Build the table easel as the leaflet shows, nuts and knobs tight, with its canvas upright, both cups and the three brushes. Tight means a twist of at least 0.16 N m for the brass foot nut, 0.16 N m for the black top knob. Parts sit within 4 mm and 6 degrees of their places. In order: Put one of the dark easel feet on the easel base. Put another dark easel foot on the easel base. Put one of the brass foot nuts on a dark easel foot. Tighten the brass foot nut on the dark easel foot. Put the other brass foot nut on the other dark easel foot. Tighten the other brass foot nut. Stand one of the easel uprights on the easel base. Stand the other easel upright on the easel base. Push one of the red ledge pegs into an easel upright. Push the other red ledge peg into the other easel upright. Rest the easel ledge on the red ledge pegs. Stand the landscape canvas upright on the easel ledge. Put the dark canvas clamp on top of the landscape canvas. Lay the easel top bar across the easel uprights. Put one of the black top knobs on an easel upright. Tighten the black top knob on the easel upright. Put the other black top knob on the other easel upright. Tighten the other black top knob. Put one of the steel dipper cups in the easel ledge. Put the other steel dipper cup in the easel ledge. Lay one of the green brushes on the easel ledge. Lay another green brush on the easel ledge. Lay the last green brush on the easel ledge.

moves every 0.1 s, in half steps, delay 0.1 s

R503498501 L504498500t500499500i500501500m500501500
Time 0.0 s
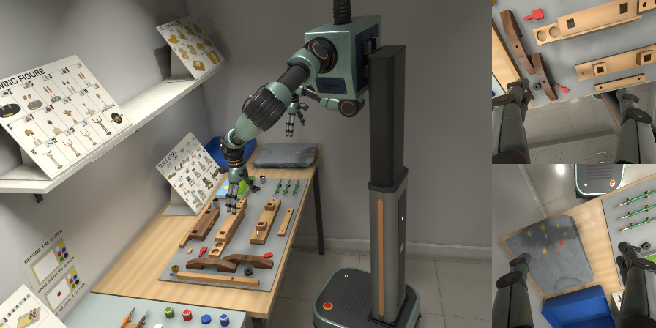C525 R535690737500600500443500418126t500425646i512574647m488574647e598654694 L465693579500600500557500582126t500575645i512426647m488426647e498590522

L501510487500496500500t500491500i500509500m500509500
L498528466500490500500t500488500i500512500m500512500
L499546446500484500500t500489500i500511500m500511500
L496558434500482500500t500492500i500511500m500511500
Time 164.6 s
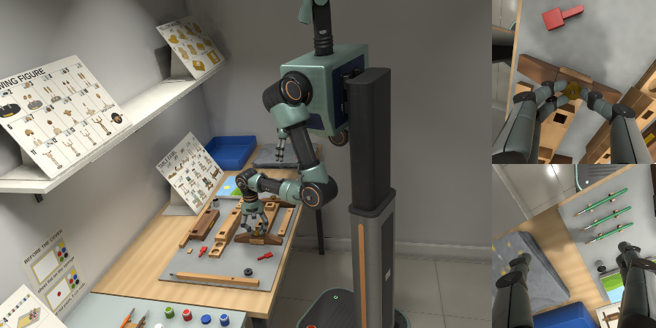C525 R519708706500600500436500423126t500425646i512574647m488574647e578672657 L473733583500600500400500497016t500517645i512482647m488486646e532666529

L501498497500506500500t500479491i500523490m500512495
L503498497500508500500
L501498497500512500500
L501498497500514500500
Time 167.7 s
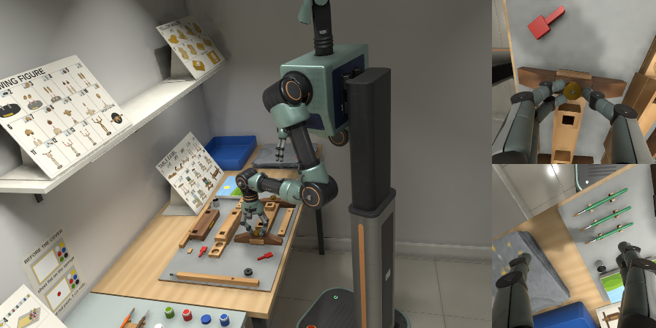C525 R519708706500600500436500423126t500425646i512574647m488574647e578672657 L473733583500600500402500522023t500521646i512479647m488482646e532666530

Li500495499m500489500
Lm500495501
hold
L502486499m500501500
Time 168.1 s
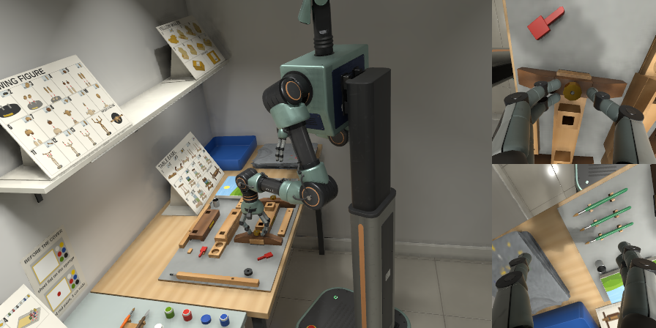C525 R519708706500600500436500423126t500425646i512574647m488574647e578672657 L473733583500600500402500522039t500528646i512473646m488471647e532666530

L502466499
L502446499m500501500
L502436499
L502448499
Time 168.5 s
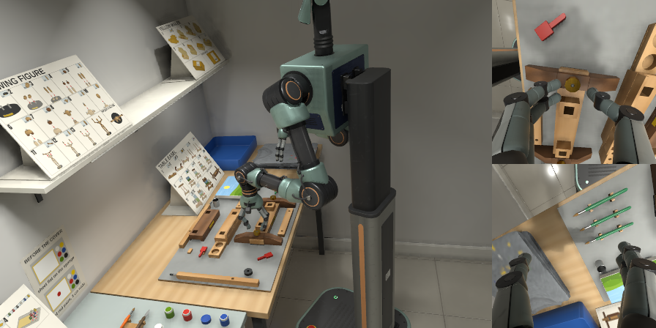C525 R519708706500600500436500423126t500425646i512574647m488574647e578672657 L473725583500600500402500522038t500528646i512473646m488473647e532666529

L502472499
hold
hold
hold
B500500495
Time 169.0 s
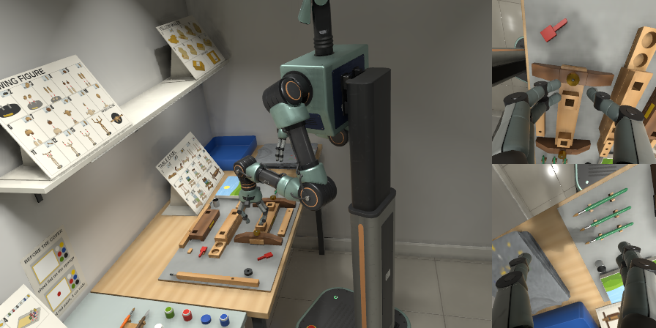C525 R519708706500600500436500423126t500425646i512574647m488574647e578672657 L473720583500600500402500522038t500528646i512473646m488473647e530666528

B500500481
B500501463
B499501450
B499501445
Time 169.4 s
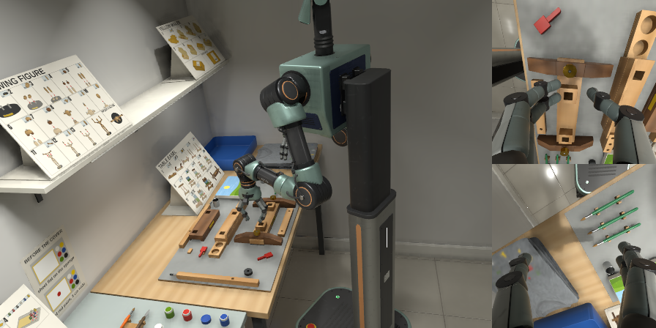C525 R527708708500600500431500428126t500425646i512574647m488574647e581672656 L472720589500600500404500529038t500528646i512473646m488473647e527666530

B499501449
B500501463
B500501481
hold
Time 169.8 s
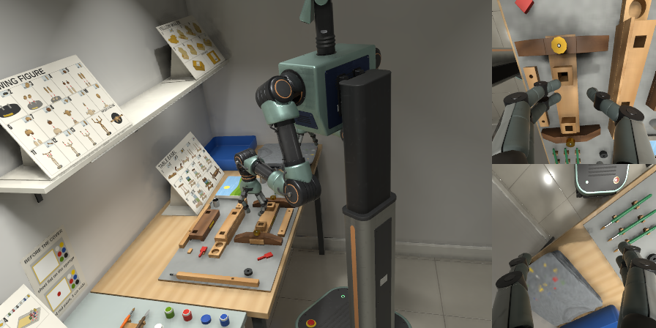C525 R543708712500600500422500437126t500425646i512574647m488574647e590672652 L473720601500600500409500541038t500528646i512473646m488473647e519666535

hold
hold
hold
hold
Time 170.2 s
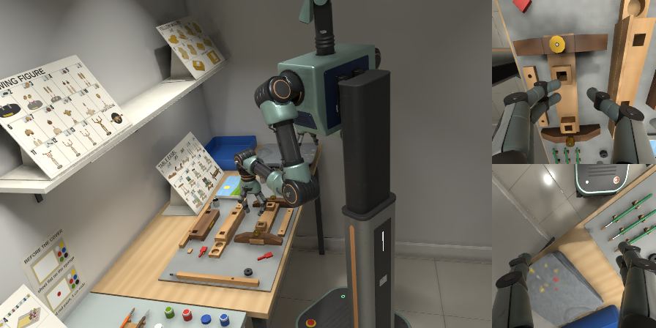C525 R543708712500600500422500437126t500425646i512574647m488574647e591672652 L473720601500600500409500541038t500528646i512473646m488473647e518666536

L477502512500498500500t500508500i500493501m500493500
L451506523500494500500t500516500i500484501m500484500
L429508533500492500500t500517500i500483500m500483500
L419510539500492500500
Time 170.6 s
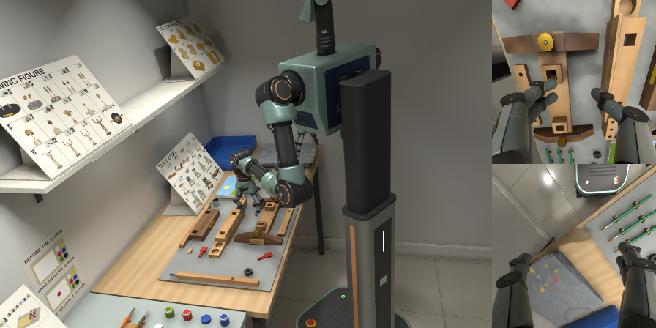C525 R543708712500600500422500437126t500425646i512574647m488574647e591672652 L464721605500600500407500538063t500541646i512461647m488461647e508668539

L417510540503492501500
L423510538503492501500
L441516530501494502500
L462522518501496502500
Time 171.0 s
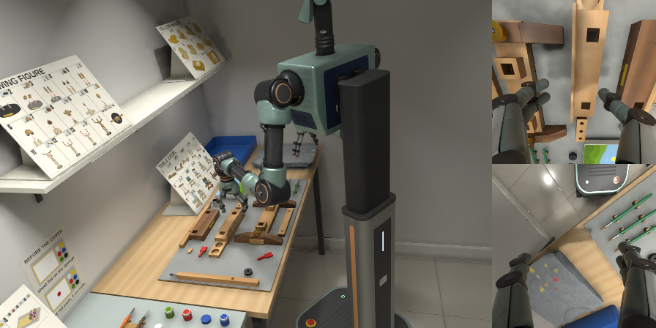C525 R543708712500600500422500437126t500425646i512574647m488574647e591672652 L449724613500600500406500533074t500546646i512455646m488455647e495670546

L484516509
L496504502
hold
hold
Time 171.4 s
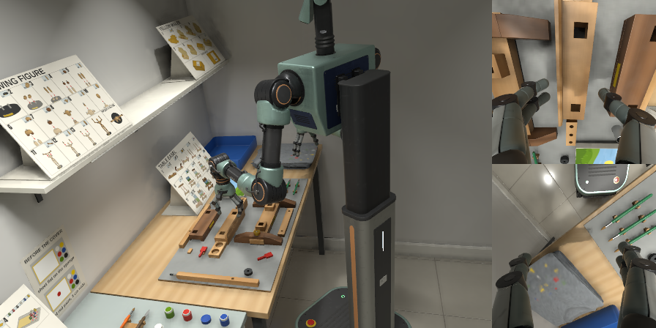C525 R543708712500600500422500437126t500425646i512574647m488574647e591672652 L445727614499600500405499532074t500546646i512455646m488455647e492670549

hold
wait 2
L502518499500498500500
L502538499499498498500
L502546499
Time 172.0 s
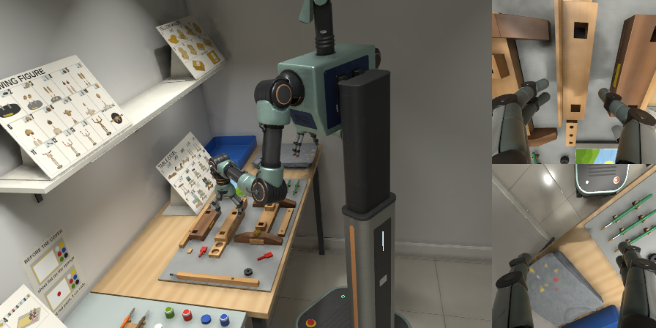C525 R543708712500600500422500437126t500425646i512574647m488574647e591672652 L445728614499600500405499532074t500546646i512455646m488455647e493670550

L500544500
L502536499
L501524497
L501512497
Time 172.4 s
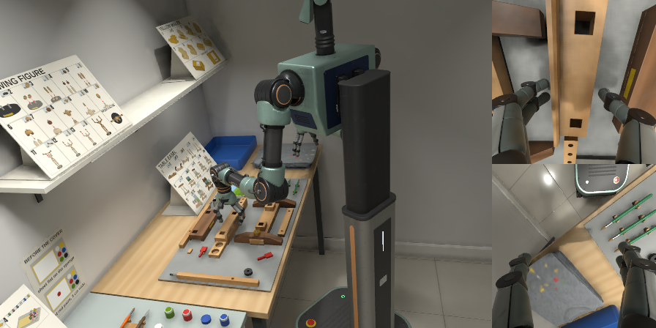C525 R543708712500600500422500437126t500425646i512574647m488574647e591672652 L445738615500600500405500531074t500546646i512455646m488455647e494671552

hold
L502498499
Lt500496500i500504500m500504500
Lt500488500i500512500m500512500
Li500512500
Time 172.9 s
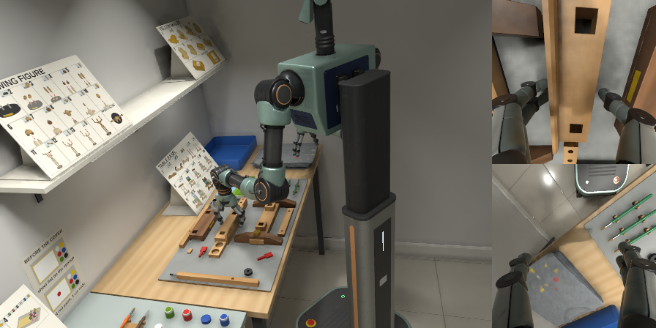C525 R543708712500600500422500437126t500425646i512574647m488574647e591672652 L445739614500600500405500531071t500545646i512456646m488457647e494671552

Lt500488500i500512500m500512500
Lt500497500i500502500m500502500
Lt500489498i500507499m500508499
Lt500480494i500514497m500515496
Lt500476493i500518496m500518496
Lt500474492i500520495m500521495
Lt500475493i500520496
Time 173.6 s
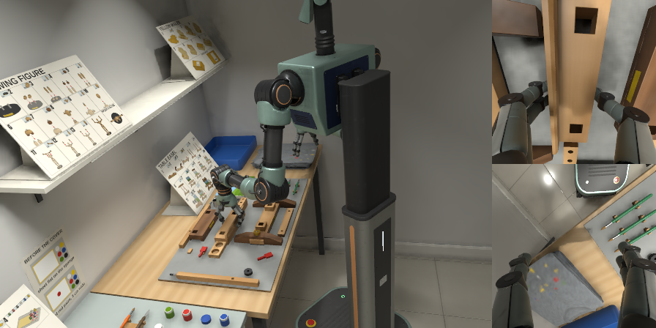C525 R543708712500600500422500437126t500425646i512574647m488574647e591672652 L445740614500600500405500531052t500535645i512465646m488465647e494671552

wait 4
L502496499
hold
hold
L502476499501500502500
L503456501
L509446511
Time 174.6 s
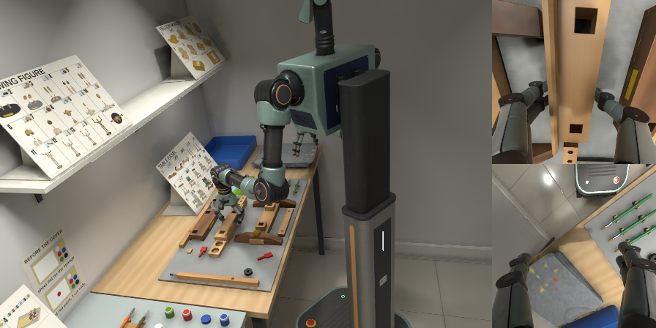C525 R543708712500600500422500437126t500425646i512574647m488574647e591672652 L445737615500600500405500531052t500535645i512466646m488466647e494671552

L518448527
L530476548500498500500
L535510561500496500500
L528530549
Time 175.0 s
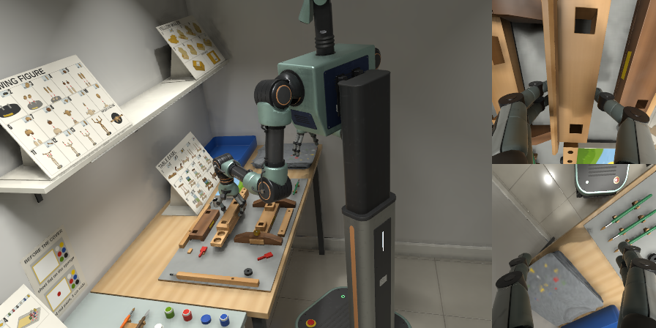C525 R543708712500600500422500437126t500425646i512574647m488574647e591672652 L450731622500600500405500530052t500535645i512466646m488466647e497672556

L516532528
L507520506
L504504498
hold
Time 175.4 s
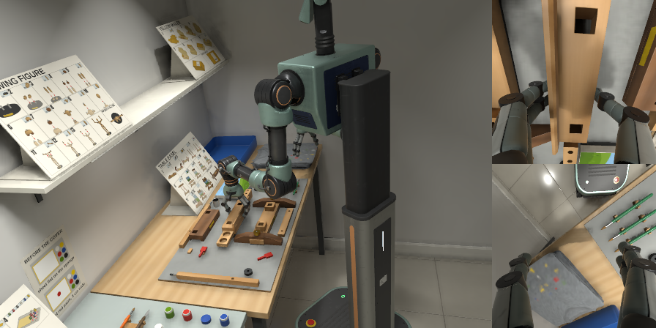C525 R543708712500600500422500437126t500425646i512574647m488574647e591672652 L452736627500600500404500530052t500535645i512466646m488466647e502673565

L502496499
hold
hold
hold
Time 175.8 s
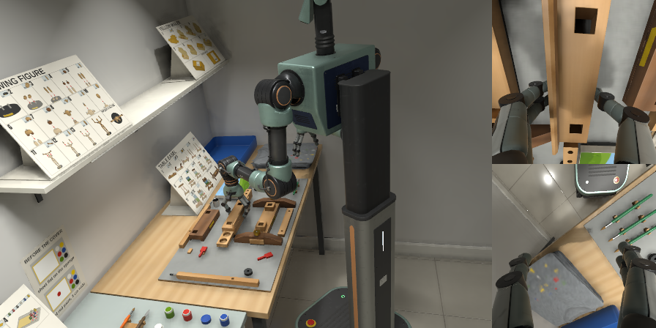C525 R543708712500600500422500437126t500425646i512574647m488574647e591672652 L452736627500600500404499530052t500535645i512466646m488466647e502673564

hold
hold
L501502497
L502506499
L502508499498500501500
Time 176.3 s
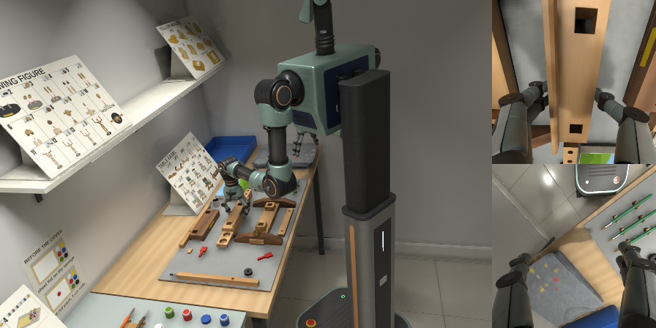C525 R543708712500600500422500437126t500425646i512574647m488574647e591672652 L452737627500600500404499530052t500535645i512466646m488466647e502673564

L502506499
L502508499
L502508499499500498500
L499504498
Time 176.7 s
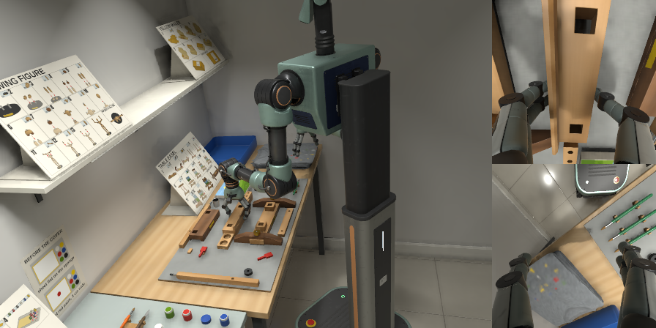C525 R543708712500600500422500437126t500425646i512574647m488574647e591672652 L452740627500600499404500530052t500535645i512466646m488466647e502673565

L502496499501500502500
L502496499501500502500
hold
hold
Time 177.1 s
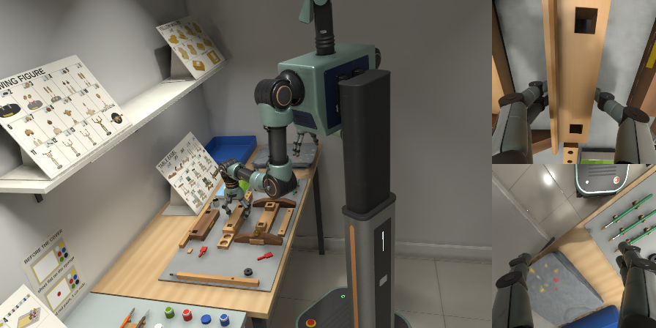C525 R543708712500600500422500437126t500425646i512574647m488574647e591672652 L453740627500600499405500530052t500535645i512466646m488466647e502673565

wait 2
L499498498t500485497i500512498m500512498
Lt500497500i500502500m500502500
Lt500501500i500499500m500499500
Lt500503500i500498500m500498500
Lt500503500i500497500m500497500
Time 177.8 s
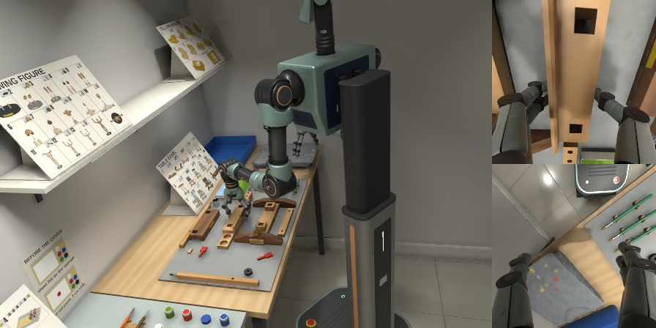C525 R543708712500600500422500437126t500425646i512574647m488574647e591672652 L452739627500600499405500530055t500536646i512464647m488464647e502673565

Lt500506500i500494500m500495500
Li500494500m500494500
Lt500504500i500496500m500496500
Li500499500
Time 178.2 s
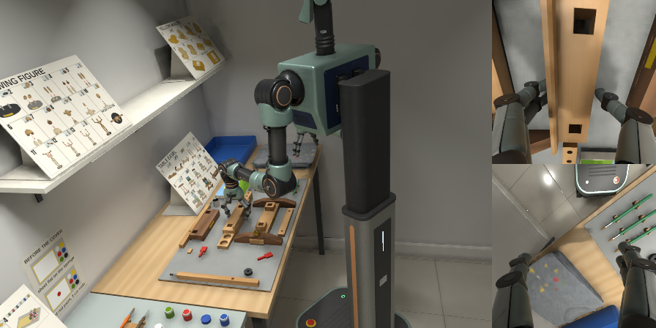C525 R543708712500600500422500437126t500425646i512574647m488574647e591672652 L452739627499600499405500530067t500542646i512458647m488458647e502673565

hold
L502488499
L502464499
L493444503t500493500i500507500m500507500
L468438512t500488500i500512500m500512500
